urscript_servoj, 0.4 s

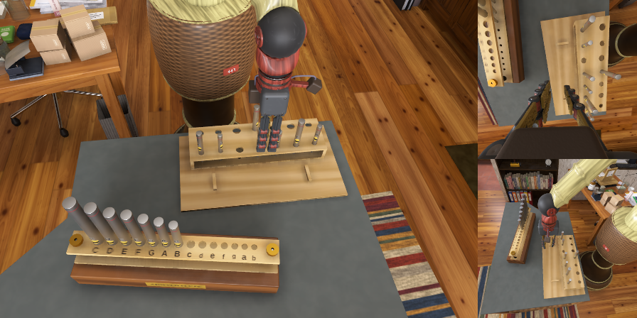R joints 14 20 30 84 0 45 105, 619 -151 245, 0 0 -100, -87 49 0, 31. Torso joints 310. Camera 1012 -478 860, -49 32 -81, 52 85 2
servoj([0.2509, 0.3516, 0.5180, 1.4699, -0.0032, 0.7929, 1.8335])
rq_move(196)
set_torso([0.310])

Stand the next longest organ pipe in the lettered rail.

servoj([0.0778, 0.2716, 0.5817, 1.5918, 0.0049, 0.6910, 2.0471])
